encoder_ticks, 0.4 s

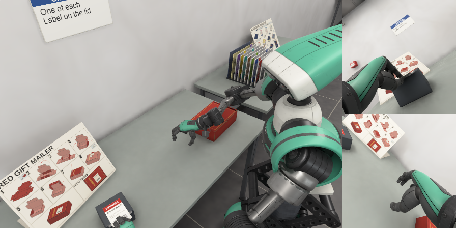R joints 56 37 -66 127 11 -96 74, 475 -67 150, 25 -3 -97, 96 -8 25, 62, tips 15 8 124, 24 85 125, 6 85 126, -10 40 66, -21 39 60. L joints 38 25 12 39 -60 72 72, 635 340 83, 67 -59 -45, -33 30 -89, 0, tips 15 -39 124, 17 -50 125, 6 -43 70, -10 -40 62, -21 -39 56. Torso joints 252. Base. Camera 294 763 930, 22 -78 -59, -97 -23 -6
2683,2470,1296,3496,2168,958,2885,62,15,8,124,24,85,125,6,85,126,-10,40,66,-21,39,60,2481,2329,2186,2495,1360,2869,2868,0,15,-39,124,17,-50,125,6,-43,70,-10,-40,62,-21,-39,56,252,0,0,2048

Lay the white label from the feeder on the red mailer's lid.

2682,2470,1295,3497,2167,958,2886,62,15,8,124,24,85,125,6,85,126,-10,40,66,-21,39,60,2448,2329,2209,2574,1339,2855,2921,0,17,-56,117,20,-35,118,6,-43,66,-10,-41,58,-21,-39,53,252,0,0,2048
